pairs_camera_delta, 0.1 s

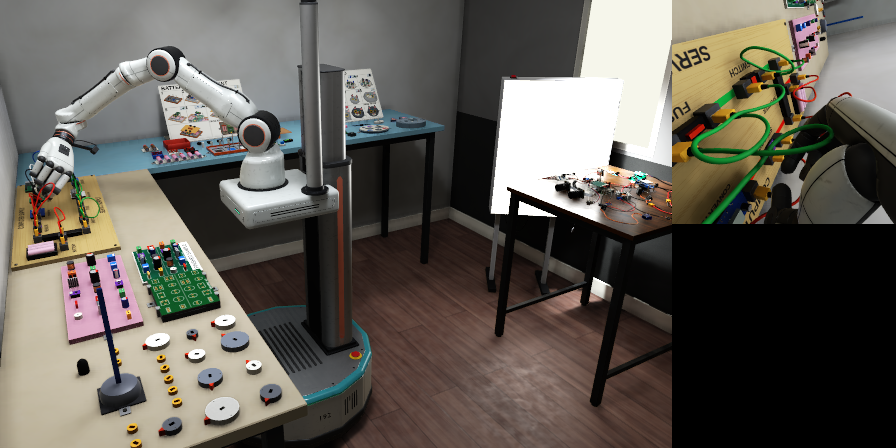R -942 -85 1747, -52 85 -3, 56 32 -77, 5, tips 25 48 154, 26 86 157, 9 62 105, -14 57 94, -31 55 85. Base. Camera 1516, -2 -92 -39

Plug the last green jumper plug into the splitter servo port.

position x=+0 y=+0 z=+0 rotation rx=+0.0 ry=+0.1 rz=+0.0 grip=-1 thumb thumb_x=+0 thumb_y=+0 thumb_z=+0 index index_x=+0 index_y=+0 index_z=+0 middle middle_x=+0 middle_y=+0 middle_z=+0 ring ring_x=+0 ring_y=+0 ring_z=-1 little little_x=+0 little_y=+0 little_z=+0 | base forward=+0 left=+0 turn_left=+0.0
